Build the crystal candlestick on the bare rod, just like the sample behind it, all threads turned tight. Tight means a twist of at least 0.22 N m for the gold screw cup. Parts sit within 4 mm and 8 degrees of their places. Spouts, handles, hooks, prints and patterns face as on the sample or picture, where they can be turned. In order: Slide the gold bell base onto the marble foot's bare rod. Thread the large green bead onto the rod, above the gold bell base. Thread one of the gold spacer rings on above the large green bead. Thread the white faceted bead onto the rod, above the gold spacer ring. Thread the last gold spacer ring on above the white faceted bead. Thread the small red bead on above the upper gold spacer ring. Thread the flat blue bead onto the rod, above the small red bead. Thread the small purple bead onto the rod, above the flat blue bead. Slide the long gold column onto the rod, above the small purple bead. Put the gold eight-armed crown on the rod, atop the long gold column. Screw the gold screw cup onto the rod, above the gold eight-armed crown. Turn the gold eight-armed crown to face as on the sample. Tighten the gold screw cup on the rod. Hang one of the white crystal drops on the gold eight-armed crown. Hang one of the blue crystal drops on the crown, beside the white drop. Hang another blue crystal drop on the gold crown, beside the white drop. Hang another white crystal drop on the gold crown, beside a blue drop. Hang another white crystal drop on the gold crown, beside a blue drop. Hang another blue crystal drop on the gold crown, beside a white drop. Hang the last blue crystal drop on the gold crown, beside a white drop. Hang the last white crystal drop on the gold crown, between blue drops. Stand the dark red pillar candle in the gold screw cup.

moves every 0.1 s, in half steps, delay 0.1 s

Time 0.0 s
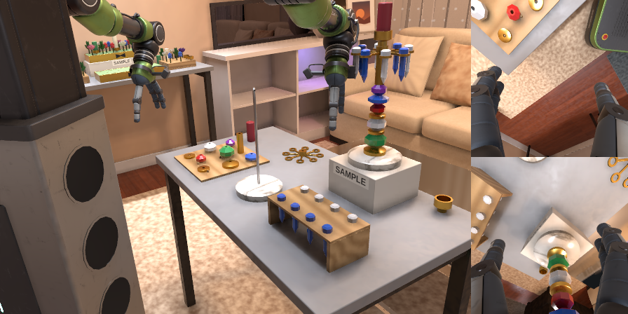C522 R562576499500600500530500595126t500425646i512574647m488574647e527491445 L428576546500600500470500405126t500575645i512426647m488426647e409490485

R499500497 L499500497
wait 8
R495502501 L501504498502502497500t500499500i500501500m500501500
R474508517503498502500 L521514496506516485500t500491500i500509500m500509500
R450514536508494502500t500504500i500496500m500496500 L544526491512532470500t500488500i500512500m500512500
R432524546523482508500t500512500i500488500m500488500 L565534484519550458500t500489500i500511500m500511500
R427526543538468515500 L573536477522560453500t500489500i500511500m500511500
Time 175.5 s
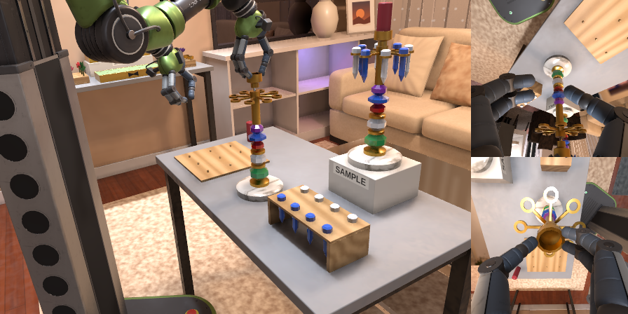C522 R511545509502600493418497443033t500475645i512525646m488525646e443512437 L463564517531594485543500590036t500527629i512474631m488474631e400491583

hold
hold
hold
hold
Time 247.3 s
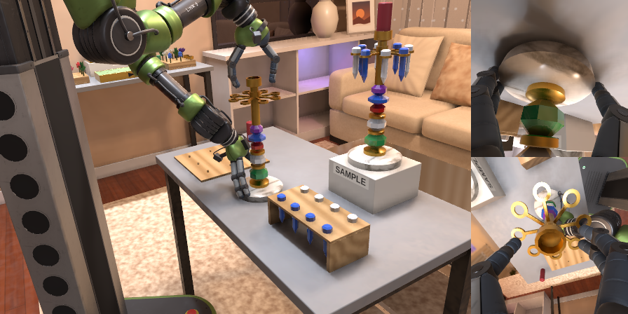C522 R510550508499600499403499476082t500450646i512549647m488549647e442512436 L507628510539589476546503589126t500569645i512426647m488427647e423515530

R488510493500454504500
R491512495500460504500
R493516496498472503500
R495516497499484502500
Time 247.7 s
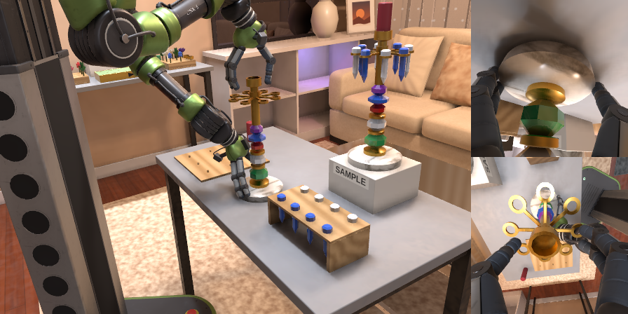C522 R508551507497600498411496454082t500450646i512549647m488549647e441513434 L507628510539589476546503589126t500569645i512427647m488427647e423515530

R497518498
R497518498
R498518499
R498516499
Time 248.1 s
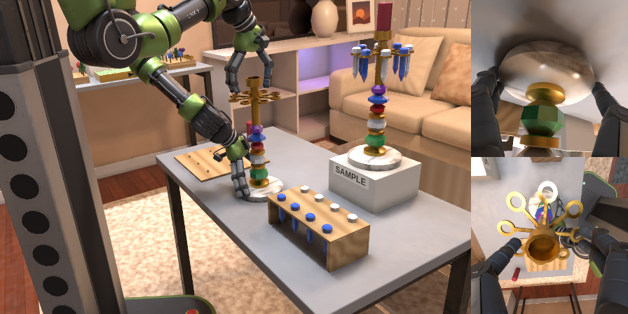C522 R508554506496600497415495448082t500450646i512549647m488549647e441513433 L507628510539589476546503589126t500569645i512427647m488427647e423515530

hold
hold
hold
hold
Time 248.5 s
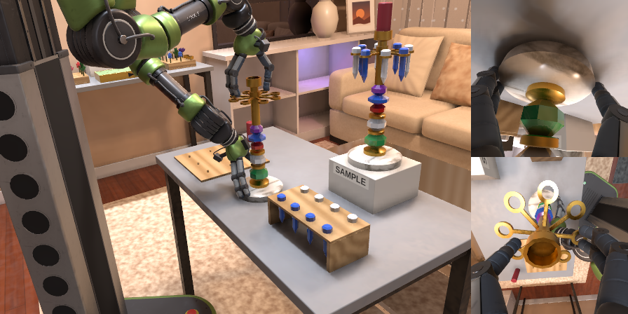C522 R508555506496600497415495448082t500450646i512549647m488549647e441513433 L507628510539589476546503589126t500569645i512427647m488427647e423515530

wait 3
R497500498
hold
Li500534506m500527506
hold
hold
R498504499
R498508499500498500500
R498512499
R498516499500496500500
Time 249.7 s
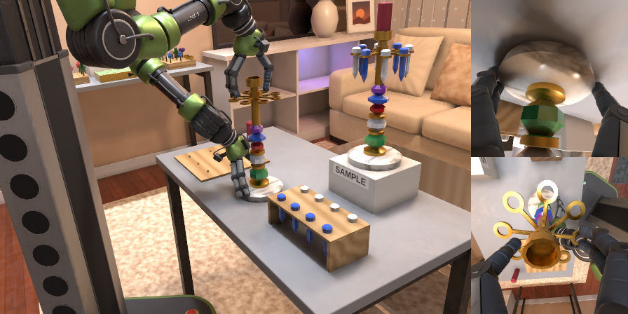C522 R508556506496600497415495447082t500450646i512549647m488549647e440513433 L507628510539589476546503589126t500569645i512427647m488427647e423515530

R498516499
R498516499
R498514499
hold
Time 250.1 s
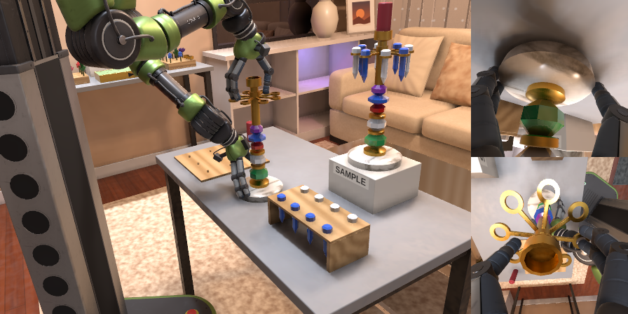C522 R508558506496600497416495446082t500450646i512549647m488549647e440513432 L507628510539589476546503589126t500569645i512427647m488427647e423515530

hold
R498504499500508500500
R498504499500516500500
R497502501501526498500
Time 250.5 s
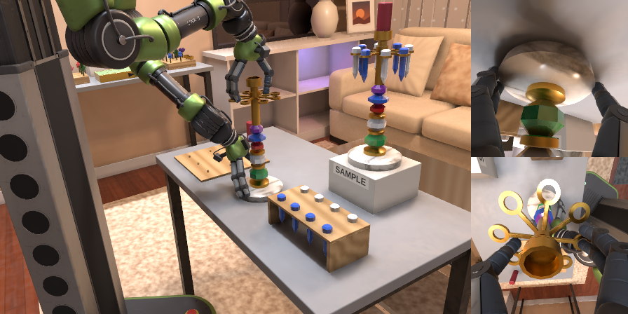C522 R508559506496600497415495448082t500450646i512549647m488549647e440513432 L507628510539589476546503589126t500569645i512427647m488427647e423515530

R497502501501530498500
R496502502501532498500m500501500
R496502502500534500500
R496502502500534500500m500502500
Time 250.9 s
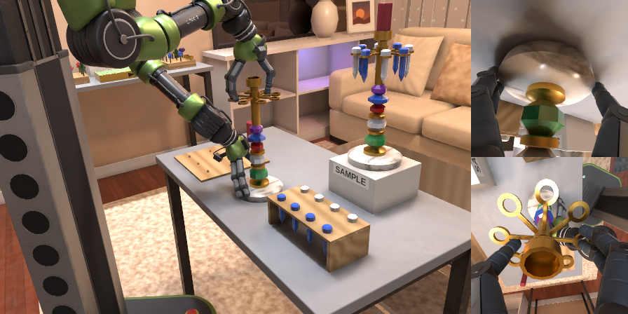C522 R508559507496600498408496461082t500450646i512549647m488549647e440513433 L506628510539589476547503588126t500569645i512427647m488427647e423515530

R499502502500536500500t500499500
R498502503501536498500
R498502503501538498500
R498502503501534498500
